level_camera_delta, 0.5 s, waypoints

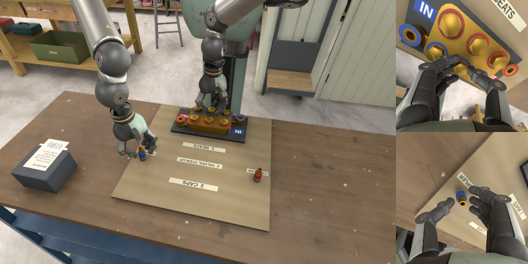R -193 557 477, 8 99 7, 79 -11 61, 29, tips 0 -24 145, 23 22 146, 0 22 147, -23 21 146. L 38 543 656, -1 100 0, -96 -1 -29, 23, tips 0 18 144, 23 -12 146, 0 -22 147, -23 -13 145. Base. Camera 618, -1 71 70, 100 2 0

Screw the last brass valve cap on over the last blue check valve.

R500500500500500500499t500500500i500500500m500500500r500499500 L501500500498626500485t500494498i500499500m500510498r500499500 B500500500
